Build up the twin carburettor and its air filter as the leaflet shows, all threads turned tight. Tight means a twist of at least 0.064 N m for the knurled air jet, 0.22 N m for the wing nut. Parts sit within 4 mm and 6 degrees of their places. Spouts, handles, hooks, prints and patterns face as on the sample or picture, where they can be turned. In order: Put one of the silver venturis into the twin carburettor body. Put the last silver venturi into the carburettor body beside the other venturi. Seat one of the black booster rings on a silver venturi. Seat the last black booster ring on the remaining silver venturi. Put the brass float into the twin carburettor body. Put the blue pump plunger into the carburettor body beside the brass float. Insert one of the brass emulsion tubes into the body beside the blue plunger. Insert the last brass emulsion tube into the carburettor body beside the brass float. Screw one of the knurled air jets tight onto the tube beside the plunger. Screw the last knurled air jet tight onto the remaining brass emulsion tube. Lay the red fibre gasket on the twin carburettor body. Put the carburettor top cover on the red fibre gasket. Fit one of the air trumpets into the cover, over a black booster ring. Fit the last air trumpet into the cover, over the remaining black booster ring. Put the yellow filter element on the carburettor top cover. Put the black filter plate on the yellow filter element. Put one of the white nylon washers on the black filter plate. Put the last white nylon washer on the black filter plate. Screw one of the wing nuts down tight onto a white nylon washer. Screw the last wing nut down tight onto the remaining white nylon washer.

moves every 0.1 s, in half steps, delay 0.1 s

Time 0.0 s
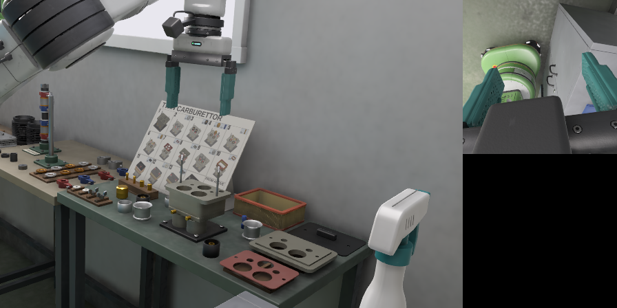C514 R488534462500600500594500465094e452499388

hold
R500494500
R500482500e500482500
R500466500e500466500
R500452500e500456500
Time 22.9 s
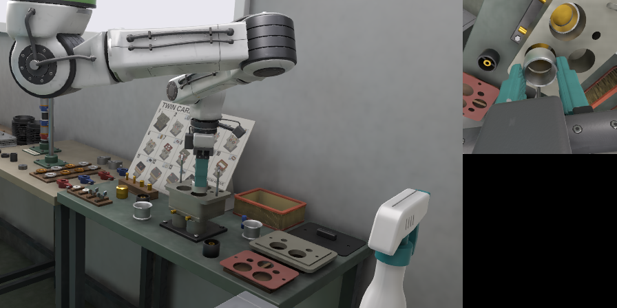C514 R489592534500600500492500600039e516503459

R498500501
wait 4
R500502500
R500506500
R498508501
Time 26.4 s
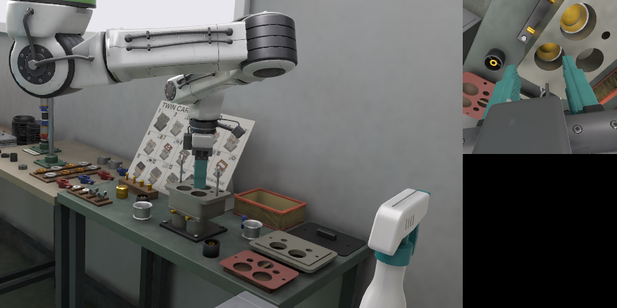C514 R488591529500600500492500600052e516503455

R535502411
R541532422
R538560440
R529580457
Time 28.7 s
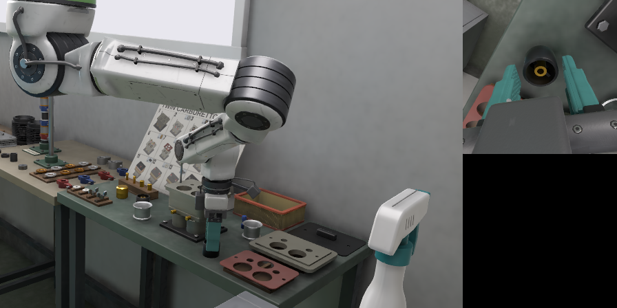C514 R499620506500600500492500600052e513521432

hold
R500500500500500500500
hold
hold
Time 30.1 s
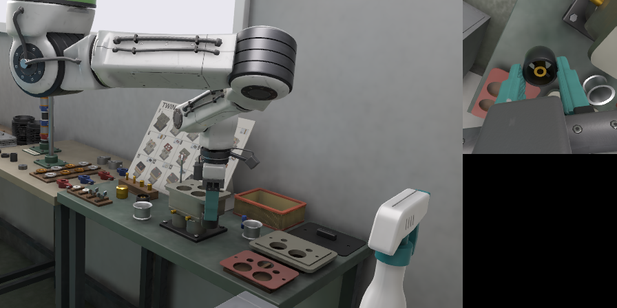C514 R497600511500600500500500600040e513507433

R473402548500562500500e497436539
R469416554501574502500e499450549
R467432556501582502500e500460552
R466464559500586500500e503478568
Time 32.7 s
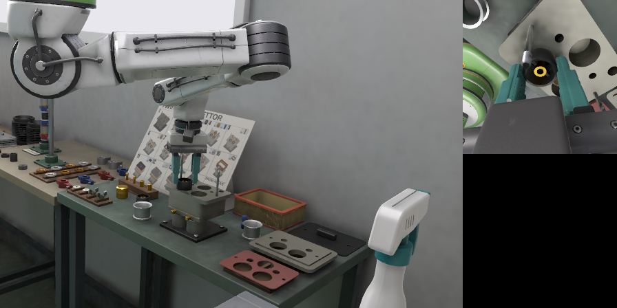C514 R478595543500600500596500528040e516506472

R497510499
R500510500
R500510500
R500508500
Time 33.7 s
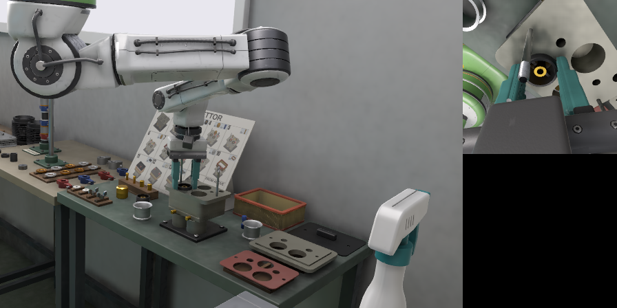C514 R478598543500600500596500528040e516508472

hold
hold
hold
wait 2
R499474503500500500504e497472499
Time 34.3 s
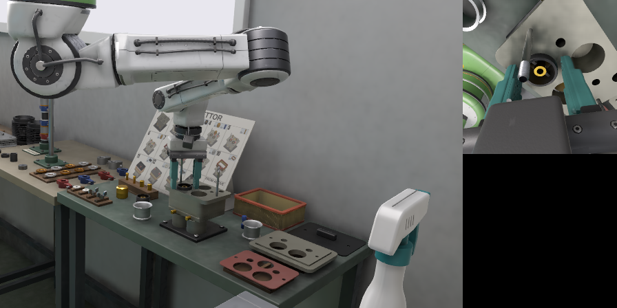C514 R478598543500600500596500528049e516508472

R497448509500498500500
R487444540500490500500
R475460569500484500500
R462482587500474500500
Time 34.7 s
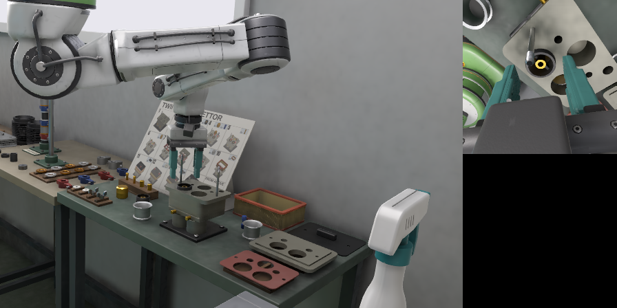C514 R477590547500600500595500531053e515502475

R450504589500466500500e474516598
R439524580500460500500e470526598
R431540568500462500500e467534590
R428550556500466500500e465542582
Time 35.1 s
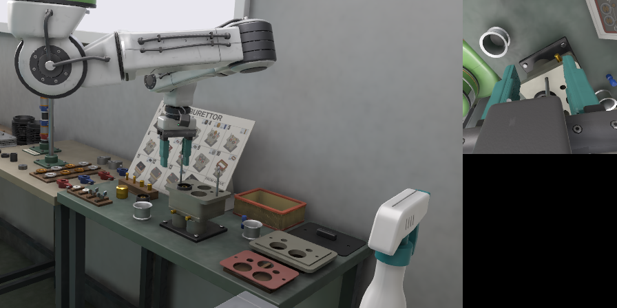C514 R467590565500600500585500552053e509505494

R424554545502472499500e463540575
R427560534502482499500
R436566522500490500500
R460564513500496500500
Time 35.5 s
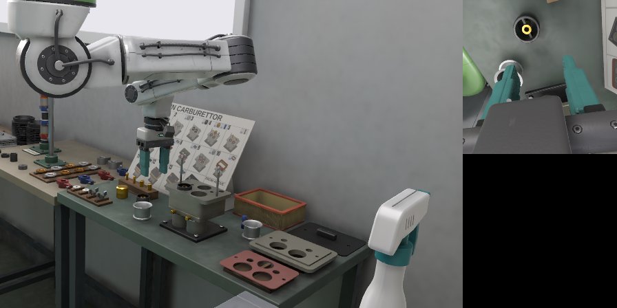C514 R450604575500600500573500569053e500517513

R483552505
R496532501
R500512500
hold
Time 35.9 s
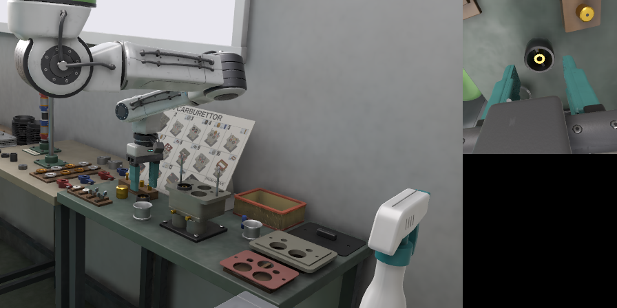C514 R446613576500600500572500570053e498522515

hold
R499514498e500502500
R499526498e497512503
R498530501e498516501
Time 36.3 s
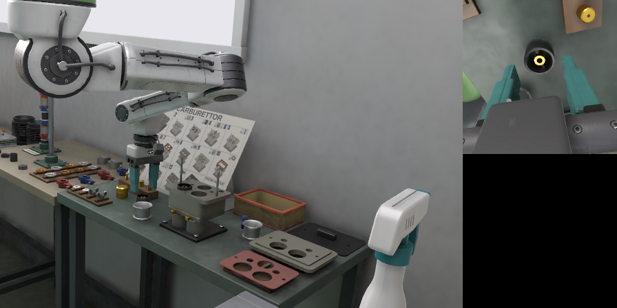C514 R446615576500600500572500569053e498524516

R498524501
R499516498
R500508500
hold
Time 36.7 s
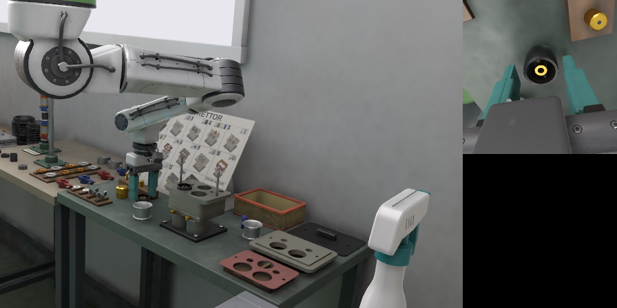C514 R446620576500600500572500570053e497526516

hold
hold
R500498500500500500479
hold
hold
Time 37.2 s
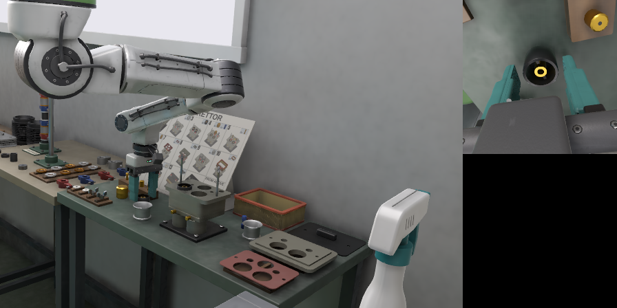C514 R446620576500600500572500569049e497526516

hold
hold
hold
R501486497
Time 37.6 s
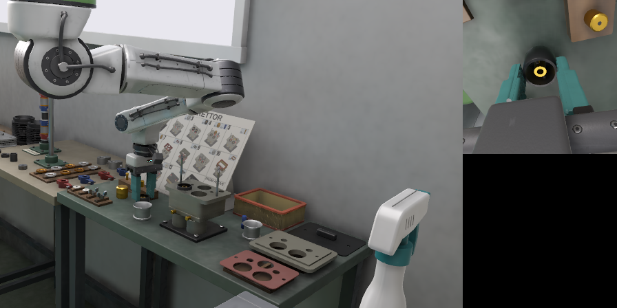C514 R446620576500600500572500569039e497526516

R500460494
R502438480500500500490
R503426457e528446468
R509422441500502500500e532436454
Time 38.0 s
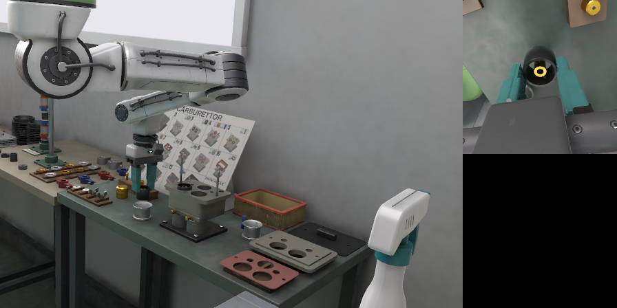C514 R447611573500600500572500570039e499522514

R513424429e535438443
R520430424500504500500e535446432
R527432425498504501500e532446427
R535436426498506501500e531442417
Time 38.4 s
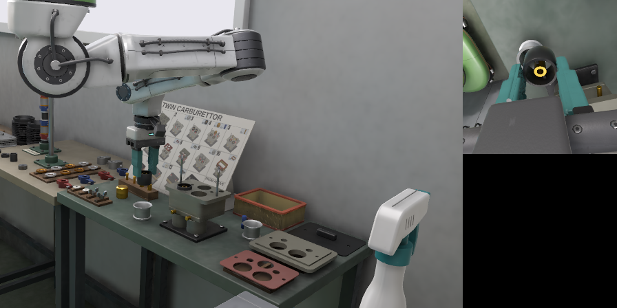C514 R450595558500600501573499568039e506510502

R545438429498506501500
R558450431500506500500
R573468437500506500500
R586482446498506501500e516478398
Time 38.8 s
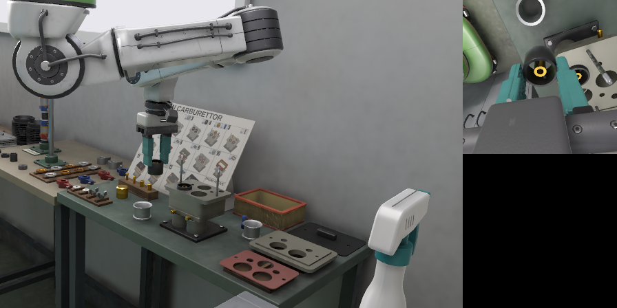C514 R461584544500600501576499565039e512499483

R594492458498506501500e510484407
R595504470e505490423
R592516479500504500500
R574528487
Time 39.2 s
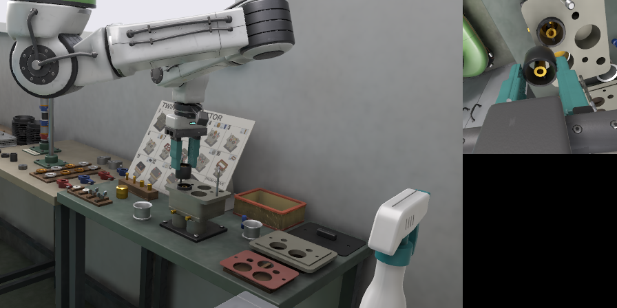C514 R480583536499600500578500562039e515495464

R544540494
R518536498
R506520500
hold
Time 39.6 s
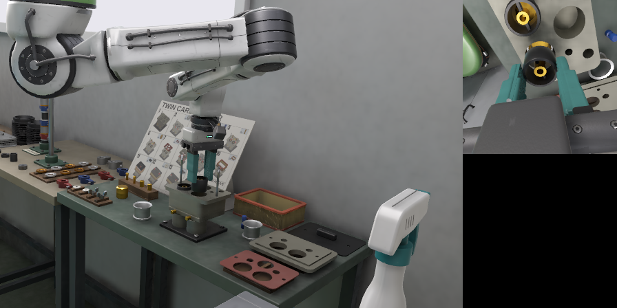C514 R489590534500600500579500561039e516500459

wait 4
R498500501
hold
hold
hold
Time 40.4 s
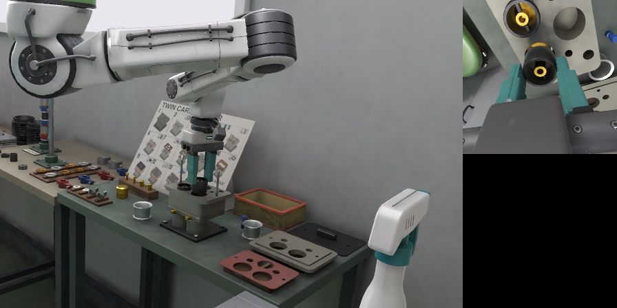C514 R488591535500600500579500561039e516501459

R499502498
R499506498500502500500
R500508500
R500510500
R500510500
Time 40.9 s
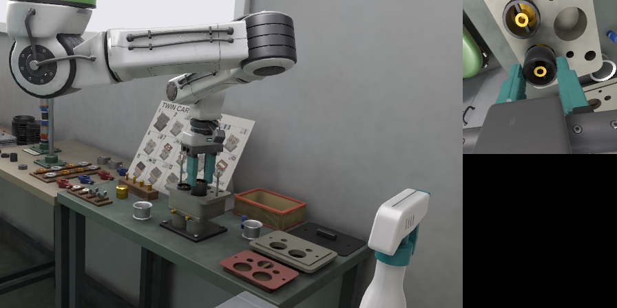C514 R488592534500600500579500561039e516502459

R500510500
R500508500
R500508500
R500510500
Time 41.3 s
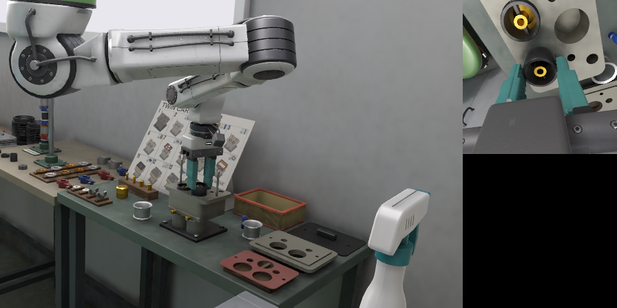C514 R488594534500600500579500561039e516504459

R500510500
R500510500
R500510500
R500510500
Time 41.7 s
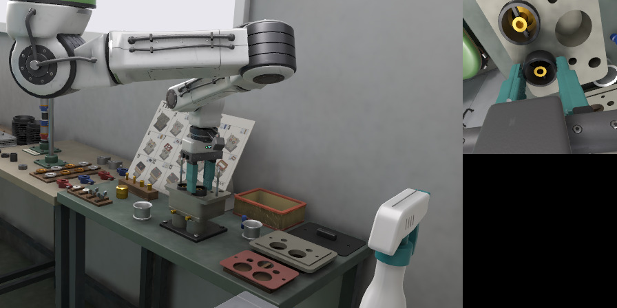C514 R488597534500600500579500561039e517506460

R500508500e501500502
R499506498
hold
R498500501
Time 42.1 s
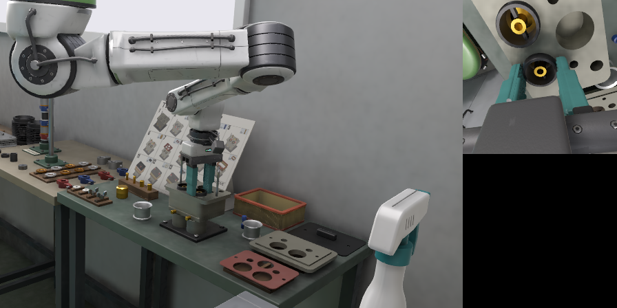C514 R489598534500600500579500561039e517506460

hold
hold
R500500500500500500510
hold
hold
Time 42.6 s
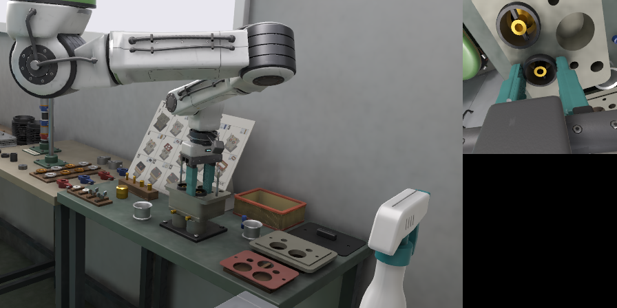C514 R488598535500600500579500561040e517507460

hold
hold
hold
R497470499
R491442497
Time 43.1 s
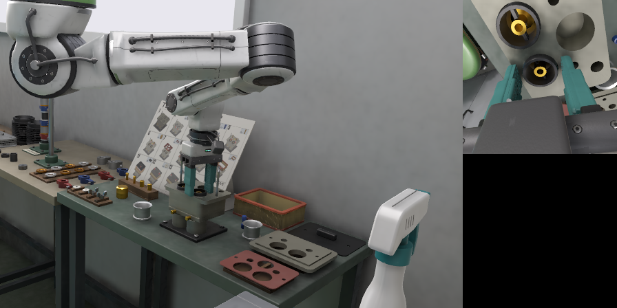C514 R488599535500600500579500561049e517507460

R460436494
R425452496e493464523
R405472511500502500500e494482554
R398490528e492496582
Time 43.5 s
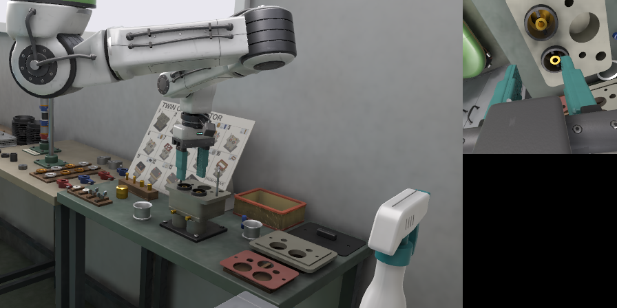C514 R480587534500600500579500561049e515499461

R400502548500502500500
R407508565500502500500
R419516576
R425524580500504500500e467534615
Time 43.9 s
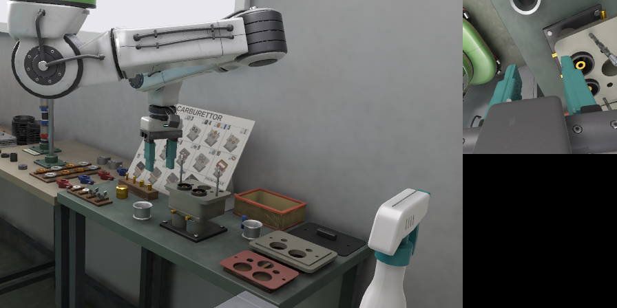C514 R457587545500600500581500559049e512502487

R432528584e458532612
R436530589501502502500e453534603
R440532590501502502500e450536593
R443532591e442534589
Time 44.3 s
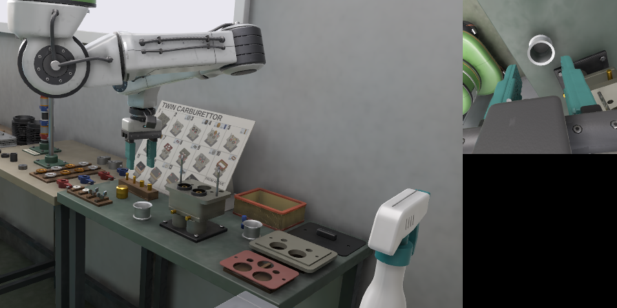C514 R445593561500600500582500558049e505508505

R445532593502502499500e437532585
R448532594
R454540588
R463550575
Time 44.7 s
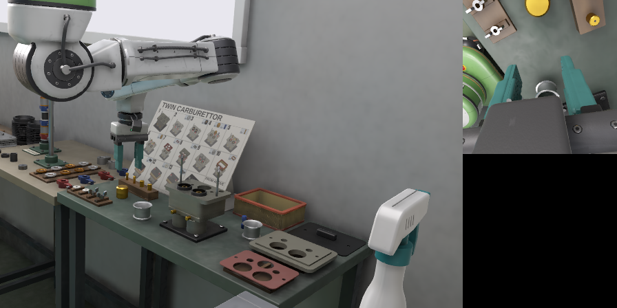C514 R433600581500600500583500556049e492515523

R479558546
R491554519e480532515
R501536504
R502514499
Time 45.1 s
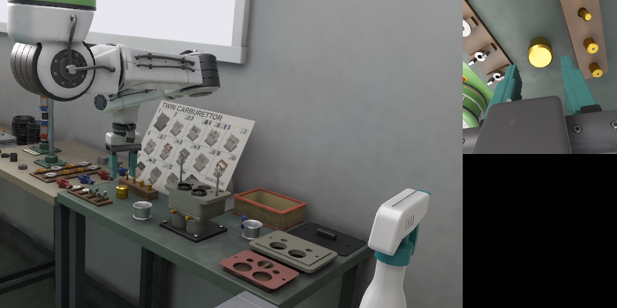C514 R428611591500600500583500556049e482524531

hold
hold
hold
hold
hold
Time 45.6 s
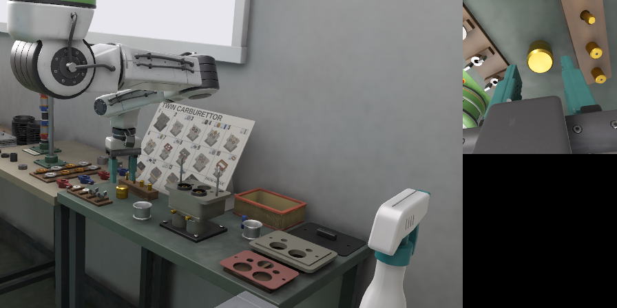C514 R428613591500600500582500557049e482525531

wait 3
R500514500
R500526500
R500530500
R502524499
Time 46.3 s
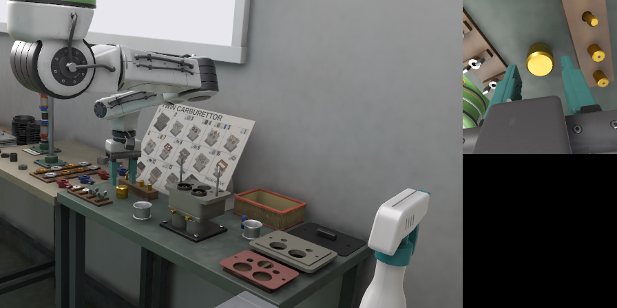C514 R428616591500600500582500557049e482527531

R499516498
R500508500
hold
hold
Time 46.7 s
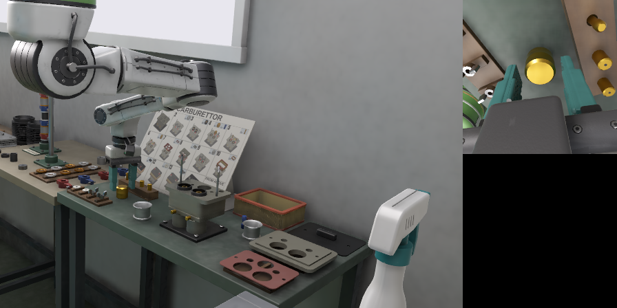C514 R428619591500600500583500556049e482529531

hold
R500498500500500500478
hold
hold
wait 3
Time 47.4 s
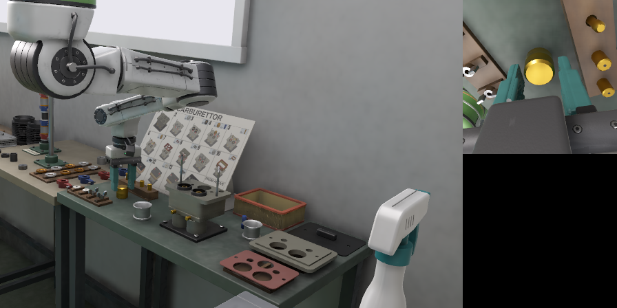C514 R428619591500600500583500556038e482529531

hold
hold
R501484497
R505456496500500500490e510468497
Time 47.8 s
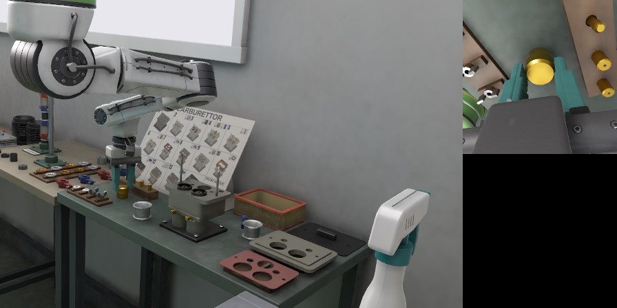C514 R428618591500600500582500557034e482529531

R522434491500506500500e523452486
R552426479498514501500e547448462
R576428468498526501500e561450447
R587436462500538500500e562454437
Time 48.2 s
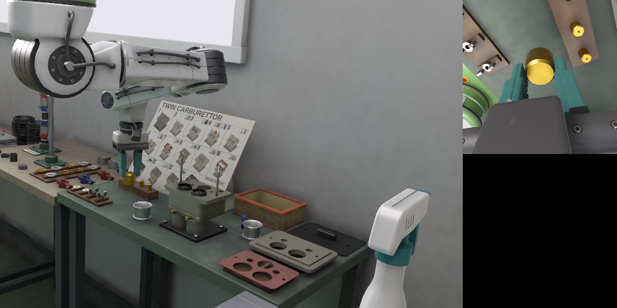C514 R436606588500600500586500551034e487521527

R590442459500550500500e561458428
R593446456500560500500e556462426
R593448454498566501500e551462423
R591446455498568501500e543456424
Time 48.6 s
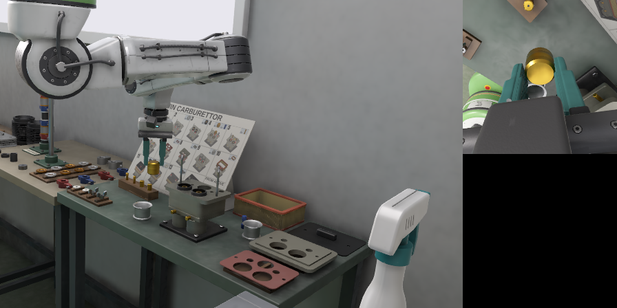C514 R455594580500600501599500514034e500512513

R591450450500570500500
R590456445500570500500
R590466438498568501500e532472415
R588484433498562501500e527474412
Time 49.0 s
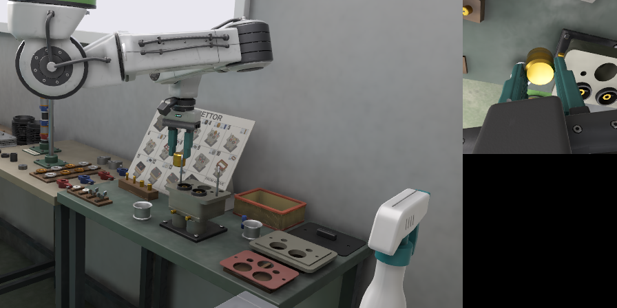C514 R474584568500600501593501464034e509504495

R578498423500550500500e524482409
R565508414499534498500e521490405
R546520425499518498500
R524538455500508500500
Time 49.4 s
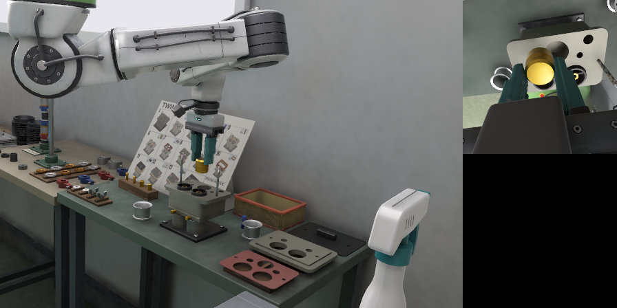C514 R489584552500600500577500436034e514500475

R507540481
R500524494
R499508498
hold
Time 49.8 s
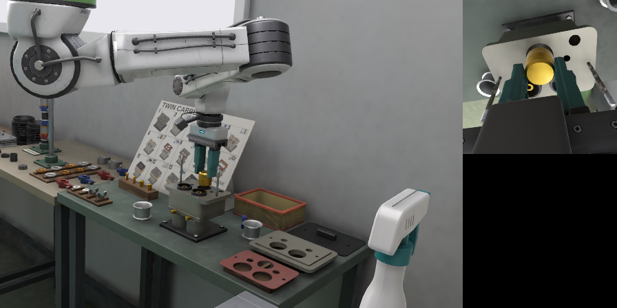C514 R491590548500600500576500435034e516504470

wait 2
R500500500
R500504500
R500508500
R500510500
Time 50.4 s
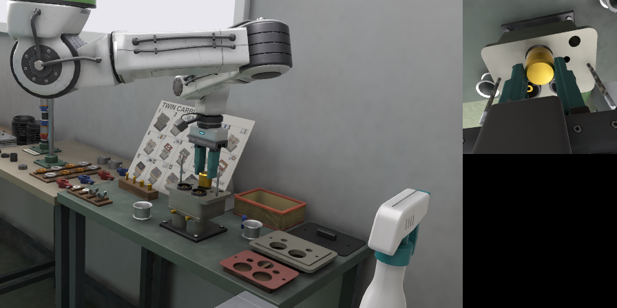C514 R491591548500600500576500435034e516505470

R500510500
R498510501
R498512501
R500512500
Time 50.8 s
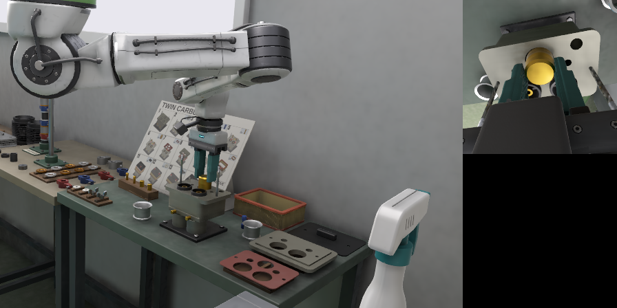C514 R491593548500600500576500435034e516506470

R500510500
R500510500
R500510500
R500510500e499500504
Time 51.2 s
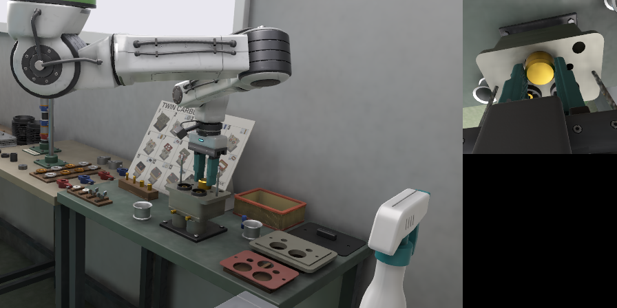C514 R491596548500600500576500435034e516508470

R500510500
R500510500
R500508500
hold
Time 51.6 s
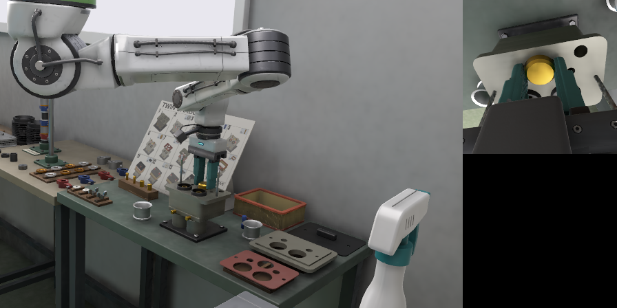C514 R491598548500600500576500435034e516509471

hold
hold
R500500500500500500510
R500500500500500500509
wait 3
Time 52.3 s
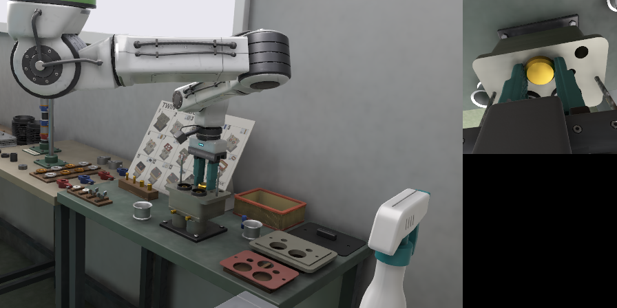C514 R491598548500600500576500435043e516509471

hold
hold
hold
R499476498500500500482
R506454500500498500500
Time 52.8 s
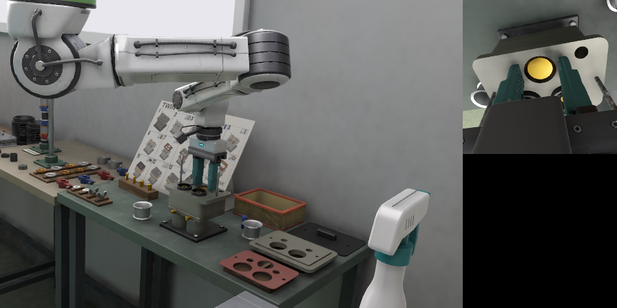C514 R491598548500600500576500435043e516509471

R536454501500488500500
R566468504500478500500
R587486504500466500500e500492487
R592504505500460500500e501502496
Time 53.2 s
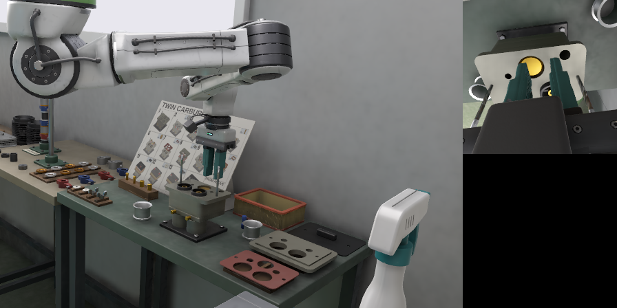C514 R501590549500600501583500444025e516505468

R581534506500464500500
R564562503500476500500
R545578503499486498500
R532580502
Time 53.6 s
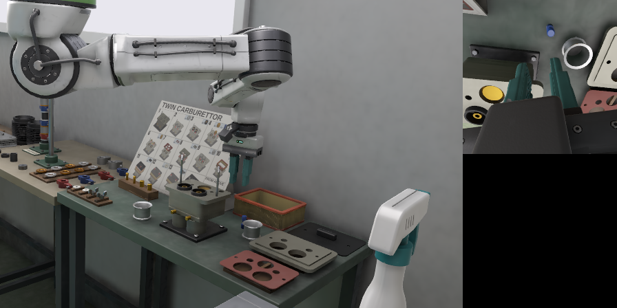C514 R515597549499600500592501462025e517510468

R515568502e500540513
R506552500
R500528500
R500512500
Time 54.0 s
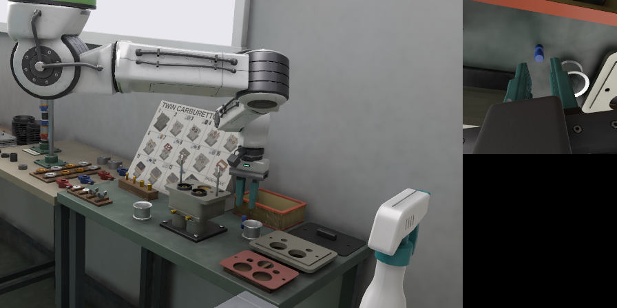C514 R520611550500600500593500464025e517519470

R500502500
hold
hold
R498512501
R497526499
